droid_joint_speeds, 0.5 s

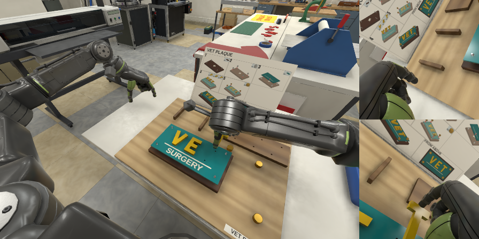R joints 90 11 -90 107 53 -99 102, 454 35 121, 1 0 -100, 99 -16 1, 43, tips 15 8 125, 15 87 126, 6 45 62, -10 42 56, -22 41 51. L joints 81 72 -72 85 106 -68 -34, 509 389 158, 0 0 -100, -72 70 0, 61, tips 15 5 124, 15 -98 125, 6 -44 74, -10 -40 66, -21 -39 59. Torso joints 409. Base. Camera 98 36 531, 65 29 -70, 40 -92 0

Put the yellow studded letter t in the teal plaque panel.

[0.01, -0.15, -0.18, 0.11, 0.01, -0.01, 0.32, 0.71, 0.000, 0.000, 0.000, 0.000, 0.000, 0.000, 0.000, 0.000, 0.000, 0.000, 0.000, 0.000, 0.000, 0.000, 0.000, 0.00, 0.00, 0.00, 0.00, 0.00, 0.00, 0.00, 0.37, 0.000, 0.000, 0.000, 0.000, 0.000, 0.000, 0.000, 0.000, 0.000, 0.000, 0.000, 0.000, 0.000, 0.000, 0.000, 0.000, 0.000, 0.000, 0.000]
